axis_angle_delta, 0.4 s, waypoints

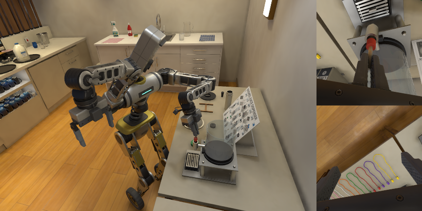R 345 -429 515, 0 0 -100, -10 100 0, 110. L 448 31 254, 34 0 -94, 0 100 0, 7. Base. Camera 871 -606 941, -62 56 -55, 71 70 -8

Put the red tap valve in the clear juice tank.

right position: 0.0 0.0 0.0
left position: 0.0 0.0 -1.2; rotation: -0.65 -0.64 -0.40 0.1; gripper: 0.0
base: 0.0 0.0 0.0
